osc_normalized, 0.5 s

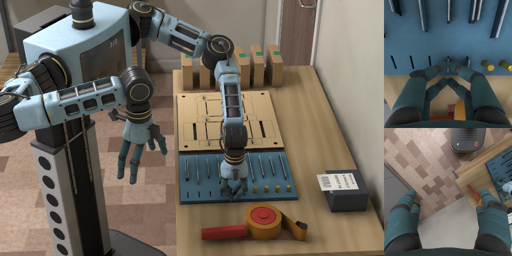R 437 -256 1168, 0 0 -100, 0 100 0, 112, tips 19 -66 131, 19 66 131, -19 66 131, -19 -66 131. L 505 99 830, 0 0 -100, 83 56 0, 0, tips 19 7 131, 19 -7 131, -19 -7 131, -19 5 131. Base. Camera 1151 -1137 2056, -44 69 -57, 85 53 -2

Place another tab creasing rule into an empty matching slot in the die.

[0.000, 0.000, 0.000, 0.000, 0.000, 0.000, -1.00, 0.000, 0.000, 0.000, 0.000, 0.000, 0.000, 0.000, 0.000, 0.000, 0.000, 0.000, 0.000, -0.001, 0.008, 0.112, 0.000, 0.000, 0.000, 0.99, 0.000, -0.052, -0.029, 0.000, 0.069, -0.054, 0.000, 0.074, -0.054, 0.000, -0.070, -0.054, 0.000, 0.000, 0.000]
